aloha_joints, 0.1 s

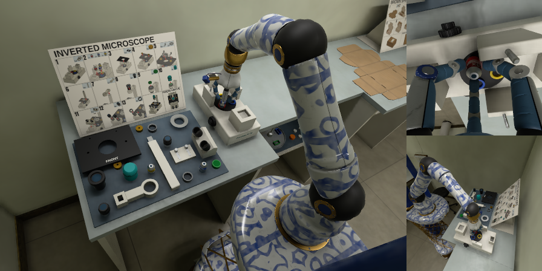R joints -16 40 -28 92 22 54 19, 564 -28 99, 0 0 -100, 78 -62 0, 31, tips 0 -24 147, 20 12 146, -21 12 146. Torso joints 577. Base. Camera 14 436 754, 50 -37 -78, -44 -89 14
[-0.284, 0.692, -0.483, 1.609, 0.375, 0.937, 0.340, 0.22, 0.000, -0.024, 0.147, 0.020, 0.012, 0.146, -0.021, 0.012, 0.146, 0.577, 0.000, 0.000, 0.000]

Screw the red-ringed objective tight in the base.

[-0.283, 0.693, -0.483, 1.608, 0.376, 0.938, 0.340, 0.21, 0.000, -0.021, 0.147, 0.018, 0.011, 0.146, -0.019, 0.010, 0.146, 0.577, 0.000, 0.000, 0.000]
